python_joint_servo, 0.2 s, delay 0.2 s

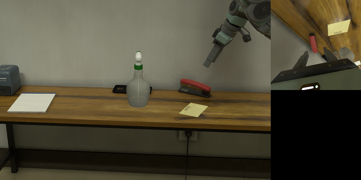R joints -14 8 25 21 68 -30 -54, 667 48 163, 23 39 -89, -91 42 -5, 63. Torso joints 107. Base. Camera -912 229 599, 94 8 -34, 8 -100 0
arm.servo_j([-0.251, 0.134, 0.433, 0.363, 1.192, -0.526, -0.937])
arm.gripper.move(0.063)
torso.move(0.107)
base.move(0.000, 0.000, 0.000)

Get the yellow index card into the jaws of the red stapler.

arm.servo_j([-0.368, 0.174, 0.373, 0.249, 1.052, -0.475, -1.117])
